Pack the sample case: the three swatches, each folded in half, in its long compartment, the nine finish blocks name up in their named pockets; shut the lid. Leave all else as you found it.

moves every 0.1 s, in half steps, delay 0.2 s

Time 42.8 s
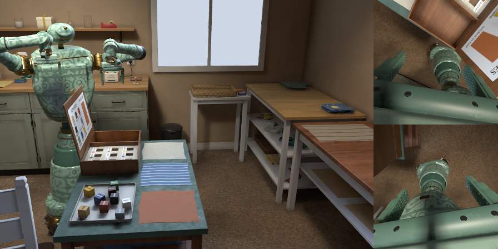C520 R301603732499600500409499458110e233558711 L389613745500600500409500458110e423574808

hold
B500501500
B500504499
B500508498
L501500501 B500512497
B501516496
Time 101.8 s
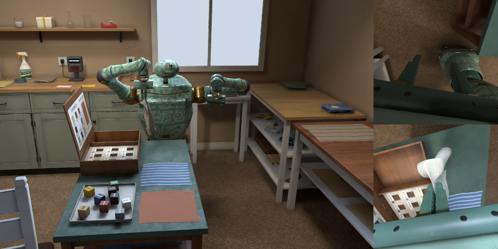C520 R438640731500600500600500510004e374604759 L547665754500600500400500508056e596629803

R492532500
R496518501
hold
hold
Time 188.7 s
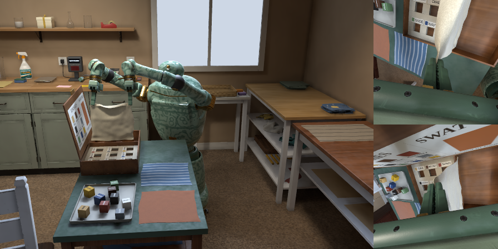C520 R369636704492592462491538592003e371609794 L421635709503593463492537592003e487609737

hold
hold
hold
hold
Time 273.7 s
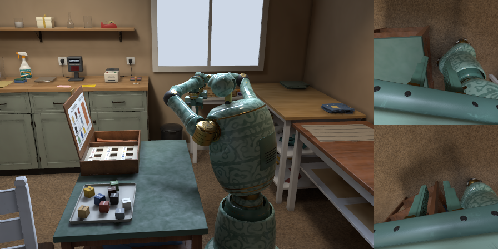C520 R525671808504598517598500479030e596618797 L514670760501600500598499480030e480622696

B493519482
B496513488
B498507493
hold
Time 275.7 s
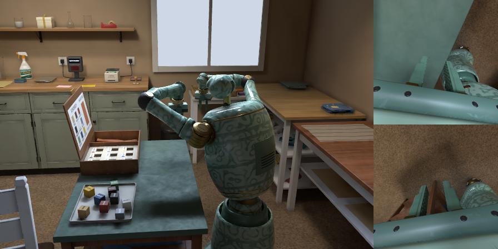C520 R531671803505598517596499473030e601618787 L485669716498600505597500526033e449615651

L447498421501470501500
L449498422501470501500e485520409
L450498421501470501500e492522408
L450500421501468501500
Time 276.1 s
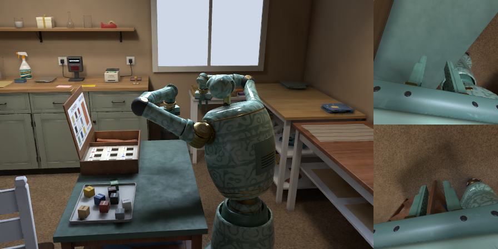C520 R531671803505598517596499473030e601618787 L475668702497600506590500544036e446615636

L452500420500466503503
L453500418500464503500
L453500418500464503500
L454502420500466503500
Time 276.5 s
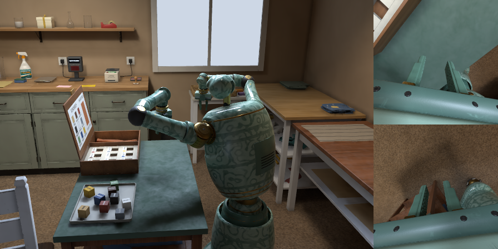C520 R531671803505598517596499473030e601618787 L464669685494600507577500564039e445621615

L456502419500466503500e516554426
L457502417500464503500e518564433
L456504416500464503503e523564436
L456504416500464503500e527562440
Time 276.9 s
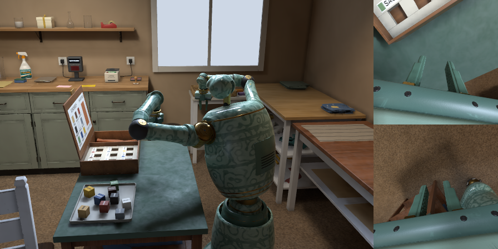C520 R531671803505598517596499473030e601618787 L453669665491599506554500584039e450634593

L457504417500464503503
L459504419500466503500
L459504419500466503500
L460506417497466503500
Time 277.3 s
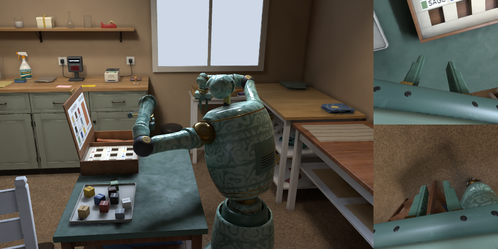C520 R531671803505598517596499473030e601618787 L444670647488599505531499595043e457648580

Re501500499 L462508416497466503500e551510452
L462510413498466504500e558502453
L461512412498466504503e557500456
L462518410498466504500e557496462
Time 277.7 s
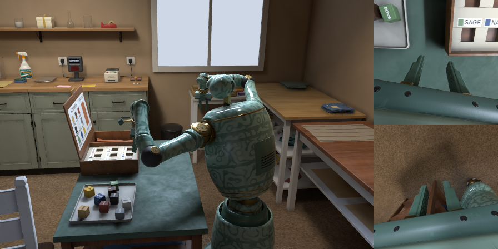C520 R531671803505598517596499473030e601618787 L436672632486599502509499600043e464652572

L463522412497468503500e556496463
L466522418497470503500e548492473
L471520426498472504500
L477516442500478503500
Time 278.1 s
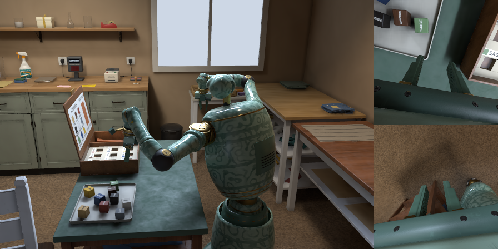C520 R531671803505598517596500473030e601618787 L427677611485599497482500598046e479651562

L484510458500484503500
L491504475
L498500491499498501500
hold
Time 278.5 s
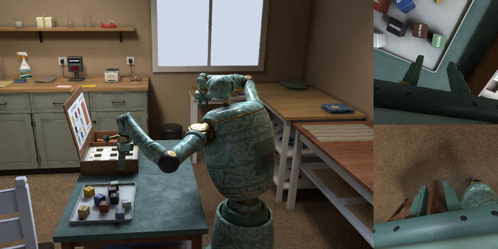C520 R531671803505598517596499473030e601618787 L424680602483599495470500596046e483652560

hold
L490510501500498500500
L479524500
L472536499
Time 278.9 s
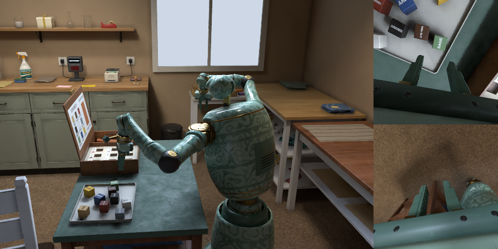C520 R531671803505598517596499473030e601618787 L423681602483598495470500595046e483653560

L470546497500498500500e485522508
L476552497
L486552496
L494542497
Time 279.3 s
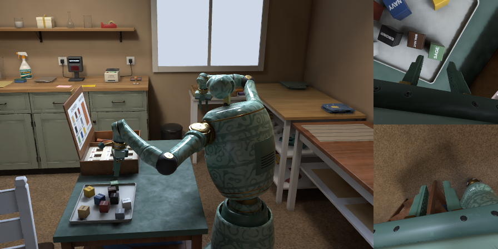C520 R531671803505598517596500473030e601618787 L417689602484599494468500595046e480655561

L499530499
L501514499
hold
hold
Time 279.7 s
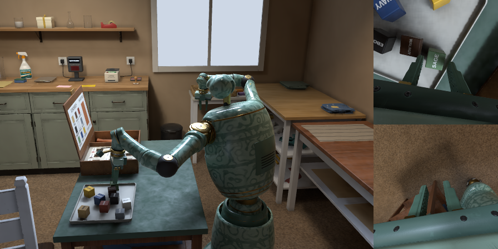C520 R531671803505598517596499473030e601618787 L416697601484599494468500595046e481658561

hold
L499502501501500501496
L499508501
L500516500e503514500
L501524499
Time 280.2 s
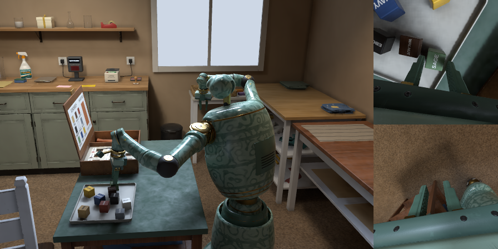C520 R531671803505598517596499473030e601618787 L415698602483598495468500595042e481658561

L500524500
L500516500
L501508499
hold
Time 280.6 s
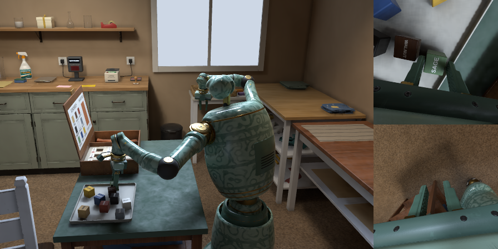C520 R531671803505598517596499473030e601618787 L415703602483598495468500595042e482660561

hold
L501498499500500500484
hold
hold
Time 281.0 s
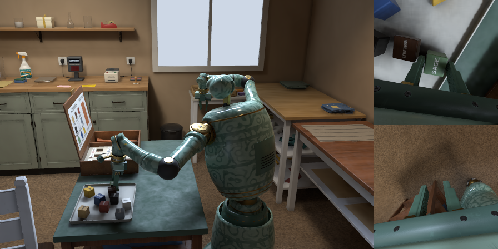C520 R531671803505598517596499473030e601618787 L415703601483598495468500595042e482661561

L500500500
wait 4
L500500500
hold
hold
L500482500500498500500
L500462500
L501442507500502500500e484482506
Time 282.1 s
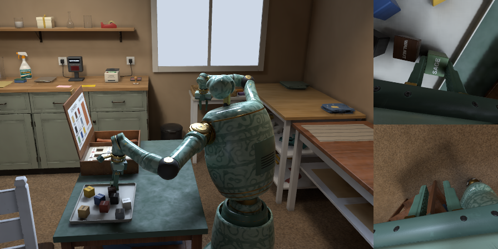C520 R531671803505598517596499473030e601618787 L415703601483598495468500595035e482660561

L503432519e477478510
L505434536499504499500e468476515
L507442550499508499500
L507450564500512500500
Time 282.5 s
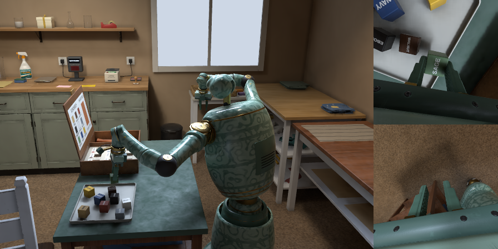C520 R531671803505598517596499473030e601617787 L416690604483598495469500595035e477655563

L509456570500514500500
L511470571500512500500
L510482574500512500500
L512492581500510500500
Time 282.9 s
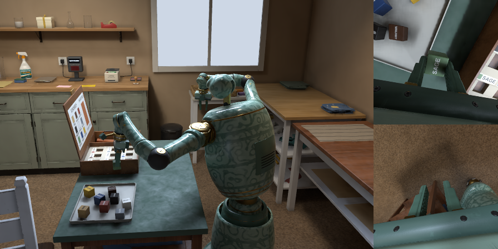C520 R531671803505598517596499473030e601618787 L418680618483598496477500597035e469650569

L513496586500508500500
L513498586503508500500
L511502584503508500500
L512502578501506501500
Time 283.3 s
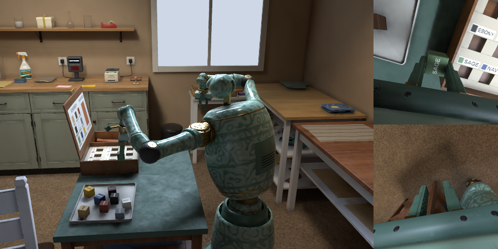C520 R531671803505598517596499473030e601618787 L420678634483598496484501599035e461648575

L509504567500506500500
L507516550
L505530536
L505536523501502501500
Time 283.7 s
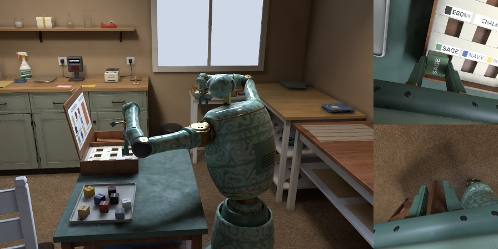C520 R531671803505598517596499473030e601618787 L422680653483598497489501599035e451647588

L504534513
L503520506
hold
hold
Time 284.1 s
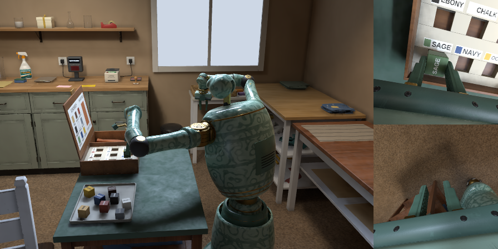C520 R531671803505598517596499473030e601618787 L423687657483598498490500599035e450648589

hold
hold
L503504497
L507510496
L506512497
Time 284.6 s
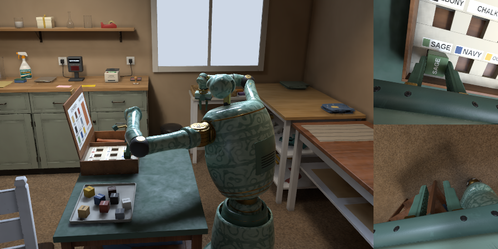C520 R531671803505598517596499473030e601618787 L423688657482598498490500599035e450649589

L503510497
L501506499501500499500
hold
hold
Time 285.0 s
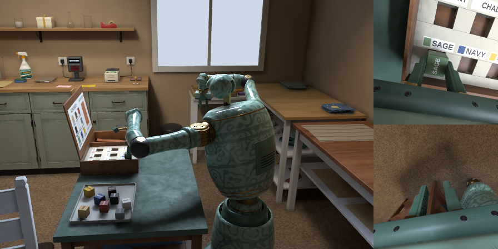C520 R531671803505598517596499473030e601618787 L424690657483599498490500600035e450649588

hold
L501500499
L501504499
L501508499
L501510499
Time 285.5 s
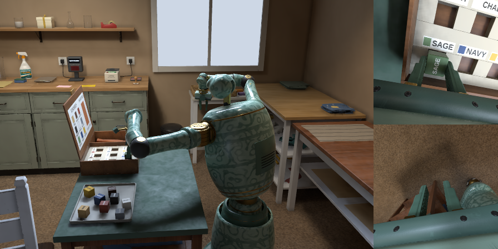C520 R531671803505598517596499473030e601618787 L424691657483599499490500600035e450649588

L501510499
L500510500
L500510500
L501508499
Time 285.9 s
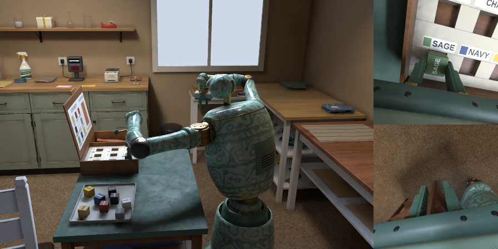C520 R531671803505598517596499473030e601618787 L424693657483599499490500600035e451649588

L501506499
L503506500
hold
L500500500500500500500
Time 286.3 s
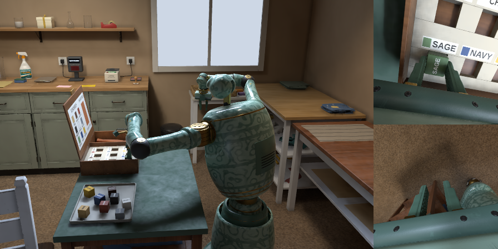C520 R531671803505598517596499473030e601618787 L424695657483598499490499599035e451650587

hold
hold
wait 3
L500500500499500499510
L500500500499502499509
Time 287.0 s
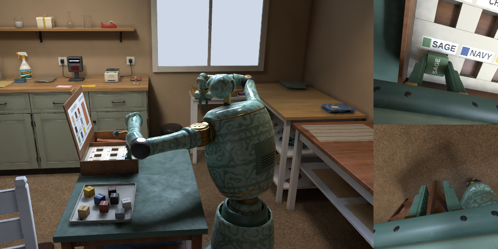C520 R531671803505598517596499473030e601618787 L424695657483598499490499599035e451650587

hold
L501498499
L501496499
L501482499
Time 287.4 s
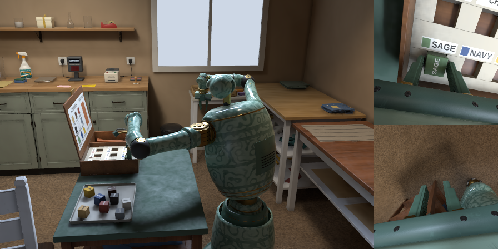C520 R531671803505598517596499473030e601618787 L424695657483599498491500600044e451650588

L501462499
L499448484
L496444466497498500500
L494456443497496500500
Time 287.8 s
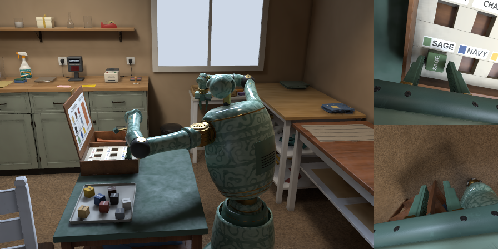C520 R531671803505598517596499473030e601618787 L424688656483599499491500600044e451649587

L492478426500494500500
L492492413500492500500
L492496410500492500500
L490498409500490500500
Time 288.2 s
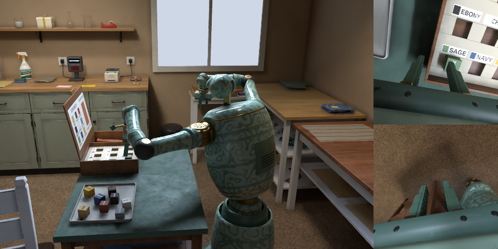C520 R531671803505598517596499473030e601618787 L422682641483599497487500599044e459648578

L490502412499490499500
L492506413499490499500e549510461
L492510413499490501500
L492512413499490501500
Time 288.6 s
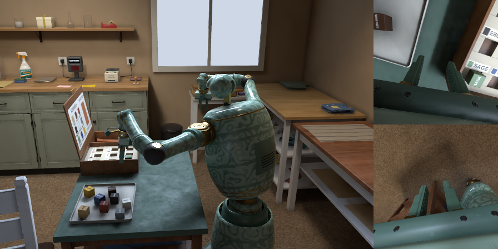C520 R531671803505598517596499473030e601618787 L420683621484599496480500598044e470648567

L491514416500490500500
L493518418500490500500e544518477
L491520419500492500500e539522481
L492526426499494501500e535522485
